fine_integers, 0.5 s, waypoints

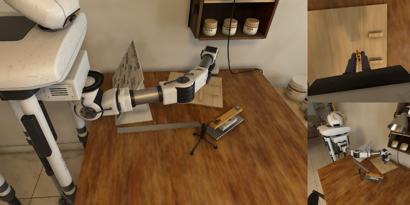R 808 399 869, 9 25 -96, 99 -13 6, 15. Base. Camera 444 -659 1616, 4 76 -65, 100 -5 0
80843,39930,86882,-22388,-19848,-3567,1470,0,0,0

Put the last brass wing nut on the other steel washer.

85010,30954,92032,-17734,-26920,-5041,0,-19,14,0
